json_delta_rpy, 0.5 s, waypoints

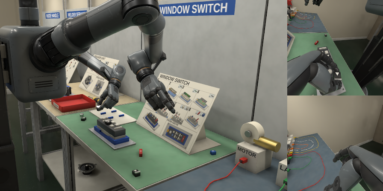R 397 -377 245, 44 -46 -77, -71 -70 1, 45, tips 17 4 124, 27 88 125, 6 44 75, -13 40 66. L 368 118 117, -65 16 -74, 6 99 16, 9, tips 16 -29 123, 25 -66 125, 6 -44 65, -13 -41 58. Base. Camera -178 -1046 521, 55 79 -26, 82 -57 2

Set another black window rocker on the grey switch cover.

{"right": {"position": {"x": -0.1, "y": 0.0, "z": -0.1}, "thumb": {"thumb_x": 0.0, "thumb_y": 0.3, "thumb_z": 0.0}, "index": {"index_x": 0.2, "index_y": 0.2, "index_z": 0.0}, "middle": {"middle_x": 0.0, "middle_y": 0.0, "middle_z": 0.1}, "ring": {"ring_x": -0.2, "ring_y": 0.0, "ring_z": 0.1}}, "left": {"position": {"x": 16.9, "y": -99.0, "z": -10.0}, "rotation": {"roll": -0.4, "pitch": -0.1, "yaw": 13.8}, "grip": 0.00, "thumb": {"thumb_x": 3.0, "thumb_y": -18.0, "thumb_z": -5.0}, "index": {"index_x": -1.0, "index_y": 16.8, "index_z": -5.7}, "middle": {"middle_x": 0.0, "middle_y": -1.0, "middle_z": -1.5}, "ring": {"ring_x": 0.1, "ring_y": -0.5, "ring_z": -0.5}}}
